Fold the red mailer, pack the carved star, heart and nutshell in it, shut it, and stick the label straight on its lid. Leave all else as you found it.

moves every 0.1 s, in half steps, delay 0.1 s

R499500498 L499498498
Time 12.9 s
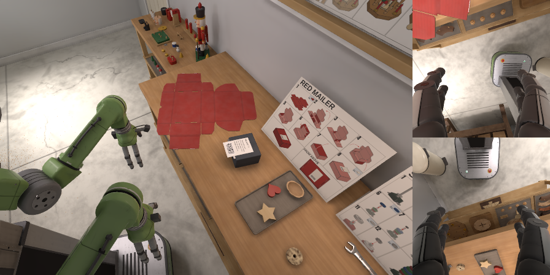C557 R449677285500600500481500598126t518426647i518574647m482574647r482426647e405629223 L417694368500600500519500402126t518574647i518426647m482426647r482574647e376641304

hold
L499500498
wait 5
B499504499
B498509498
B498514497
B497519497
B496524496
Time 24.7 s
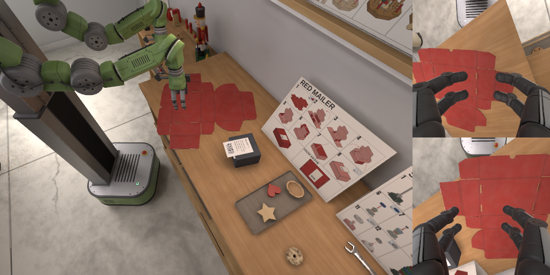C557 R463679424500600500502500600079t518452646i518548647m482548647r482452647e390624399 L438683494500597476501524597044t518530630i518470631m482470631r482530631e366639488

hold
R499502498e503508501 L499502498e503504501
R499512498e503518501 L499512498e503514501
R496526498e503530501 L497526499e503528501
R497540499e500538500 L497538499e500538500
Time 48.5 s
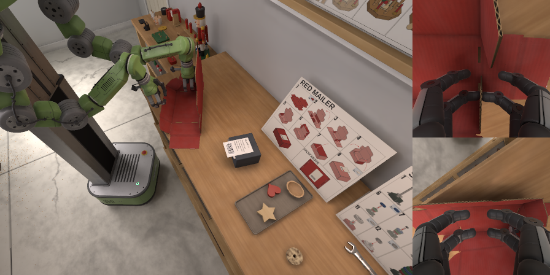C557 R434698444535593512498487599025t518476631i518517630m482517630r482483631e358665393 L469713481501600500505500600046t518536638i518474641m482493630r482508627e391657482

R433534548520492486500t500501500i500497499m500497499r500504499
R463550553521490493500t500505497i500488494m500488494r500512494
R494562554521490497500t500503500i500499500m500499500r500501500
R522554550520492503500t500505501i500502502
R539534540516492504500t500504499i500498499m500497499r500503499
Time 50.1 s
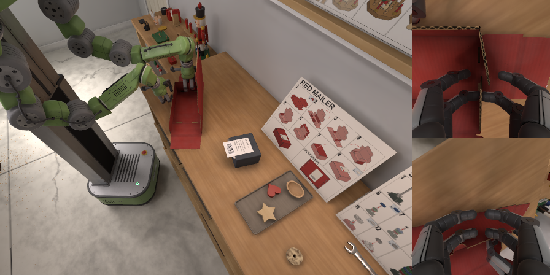C557 R441709463527588540492461592012t518486630i518514630m482514630r482485631e363668395 L469713481502600500505500600044t518535638i518474642m482492630r482508627e391657482

Lt500478494i500514494
Lt500478492i500514494
Lt500479491i500513493
Lt500480489i500512493
Lt500481488
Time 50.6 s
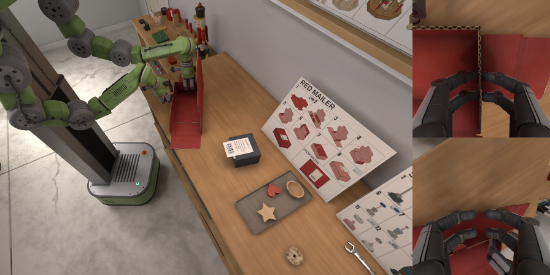C557 R441709463527588540492461592012t518486630i518514630m482514630r482485631e363668395 L469713481502600500505500600000t518504633i518490637m482492630r482508627e391657482

Rr500501500 Lt501481488
Lt501481487
Lt501481486i500517492
hold
R502500499
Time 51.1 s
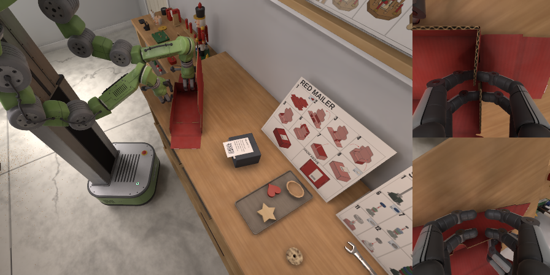C557 R441709463527588540492461592012t518486630i518514630m482514630r482486631e363668395 L469713481501600500505500600000t519497633i518484638m482492630r482508627e392657482

hold
hold
L493528499
R502498496498498501500 L493532499
R501480481491500512500 L491534500
R501456461483502523500e537474516 Le499518498
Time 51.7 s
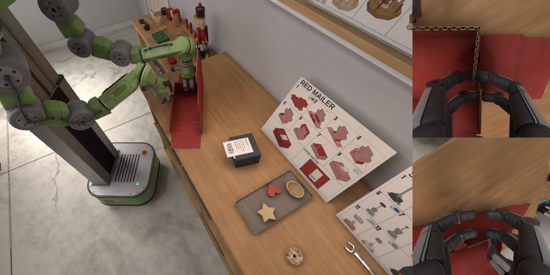C557 R441708462525589539492462592012t518486630i518514630m482514630r482486631e363668395 L469713481502600499505500600000t519496633i518483638m482492630r482508627e392657482

R508444433478502531500e551460517
R520444410475502533500
R539456395481502527500
R549480384491500521500
R533496380510500513500
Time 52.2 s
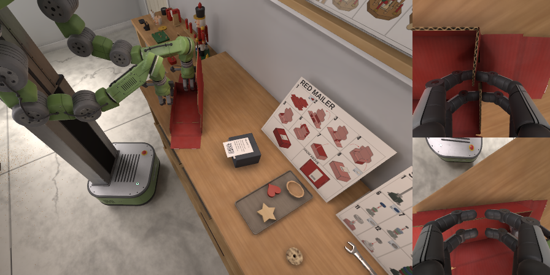C557 R446695440504597523502477597012t518486630i518514630m482514630r482486631e375658397 L469713481502600499505501600000t519496633i518482638m482492629r482507627e392658482

R502508379527500507500
R460522385545500502500
R432532401552500498500
R436554433540502502500
R463570463521502509500
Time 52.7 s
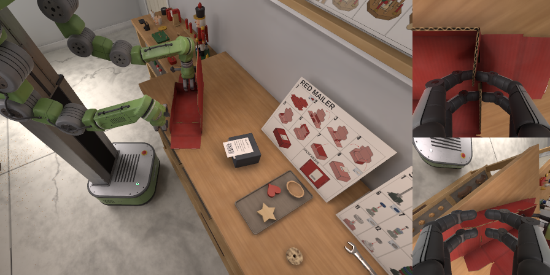C557 R439700410501584555503445584012t518486630i518514630m482514630r482486631e365660383 L469713481502600499505500600000t519496633i518482638m482492629r482508627e391658482

R511564487499500507500
R554548497482498501500
R579528506476500495500
R589514514479500491500
R583506536484500493500
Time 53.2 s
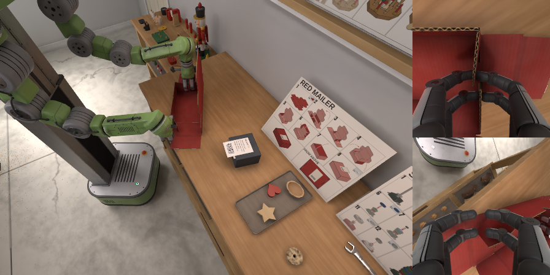C557 R448713408499587550503450587012t518486630i518514630m482514630r482486631e370664382 L469713481502600499505500600000t519496633i518482638m482492629r482508627e391658482

R567502556488502495500
R538500571
R509500576m500501501e509506525 Le502504499
R487500570e490512522
R482500554499500498500i500502501
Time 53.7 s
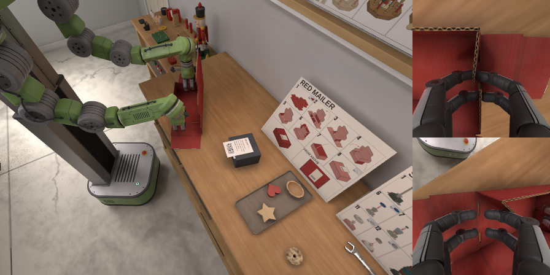C557 R459714423501590544502456590011t518486630i518513630m482514631r482486631e382663387 L469713481502600499505500600000t519496633i518482638m482492629r482507627e391658482

R511498519500500496500
R544498484500500491500
R571496455502502487500
R578494435504506484500
R559490409513512486500
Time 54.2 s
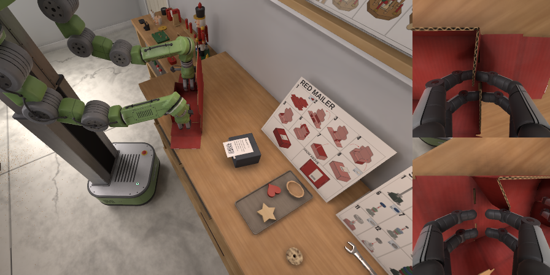C557 R468713422508589545500455589012t518486630i518514631m482514631r482486631e385662388 L469713481502600499505501600000t519496633i518482638m482492629r482507627e391657482

R533490389519518489500e500500472 Le501518497
R539490395523524492500
R560492420524526493500
R583498469521526497500
R583506517516520500500
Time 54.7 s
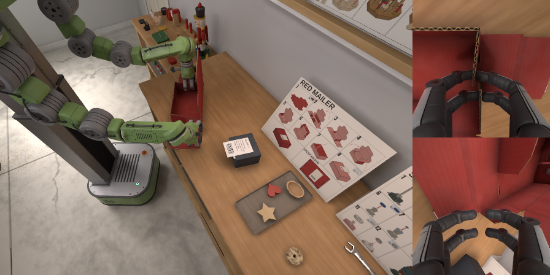C557 R483710398525578558512439578013t518486630i518514631m482514631r482486631e390661377 L469713481502600499505500600000t519496633i518482638m482492629r482508627e392659482

R535510545504502495500 L491532500
R472514553494484490500
R432516546484474488500
R422512537476470491500i500499500
R431510549470474496500
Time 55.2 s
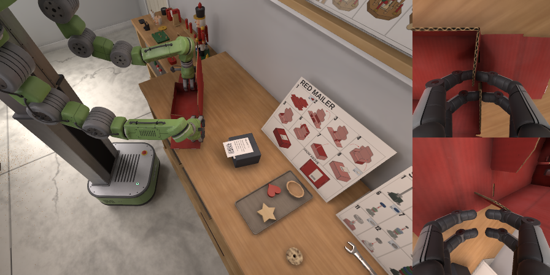C557 R483712407526577559504438579013t518486630i518514631m482514631r482486631e391662379 L469713481502600499505501600000t519496633i518482638m482492629r482508626e391659482

R449508564470484501500
R479506572478492501500
R505506573488498502500i500502501
R520506567i500502500
R526496550498500501500m500502500
